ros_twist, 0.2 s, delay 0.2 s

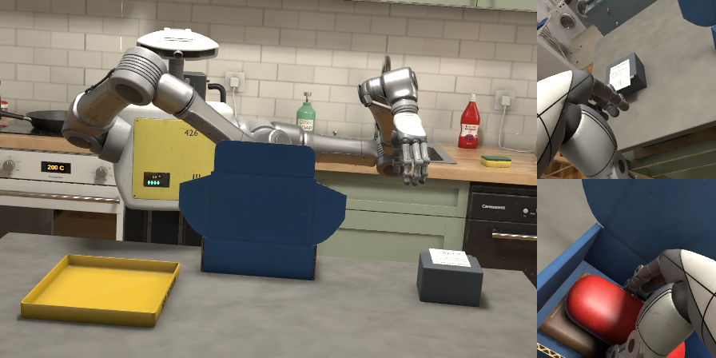R 545 183 44, 0 0 -100, 97 -26 0, 58, tips 12 12 134, 25 86 136, 7 86 135, -11 86 131. L 435 516 195, 0 0 -100, -100 0 0, 95, tips 10 4 134, 25 -106 136, 6 -107 135, -11 -108 131. Base. Camera 2278 -219 559, -96 21 -20, 20 98 6

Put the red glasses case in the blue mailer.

right_twist: {linear: {x: -0.005, y: 0.001, z: 0.087}, angular: {x: 0.00, y: 0.00, z: 0.00}}
right_gripper: {position: 0.062}
right_thumb: {thumb_x: -0.002, thumb_y: -0.013, thumb_z: 0.000}
right_index: {index_x: 0.001, index_y: 0.014, index_z: 0.001}
right_middle: {middle_x: 0.000, middle_y: 0.018, middle_z: 0.001}
right_ring: {ring_x: 0.000, ring_y: 0.017, ring_z: 0.000}
left_twist: {linear: {x: 0.000, y: 0.000, z: 0.000}, angular: {x: 0.00, y: 0.00, z: 0.00}}
left_gripper: {position: 0.071}
left_thumb: {thumb_x: 0.000, thumb_y: -0.007, thumb_z: -0.001}
left_index: {index_x: 0.000, index_y: 0.008, index_z: -0.001}
left_middle: {middle_x: 0.000, middle_y: 0.006, middle_z: 0.000}
left_ring: {ring_x: 0.000, ring_y: 0.010, ring_z: 0.000}
cmd_vel: {linear: {x: 0.000, y: 0.000}, angular: {z: 0.00}}
